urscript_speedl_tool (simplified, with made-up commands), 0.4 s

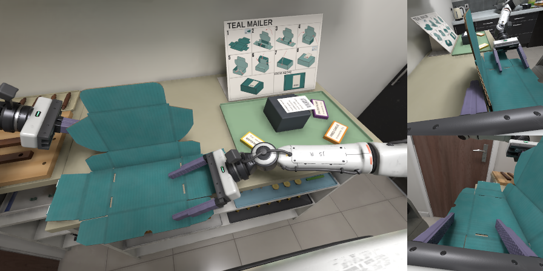R -77 484 195, -89 41 -21, -21 3 98, 110. L -267 382 334, 83 51 22, 25 1 -97, 0. Base. Head -12 50. Camera 1344, 0 77 64, 100 0 0

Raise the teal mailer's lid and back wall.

right: speedl(in_tool([0.000, 0.000, 0.000, 0.00, 0.00, 0.00]), a=5)
right: rq_move(36)
left: speedl(in_tool([-0.007, 0.198, -0.016, -0.09, -0.16, 0.06]), a=5)
left: rq_move(255)
set_base([0.000, 0.000, 0.000])
set_head([0.00, 0.00])
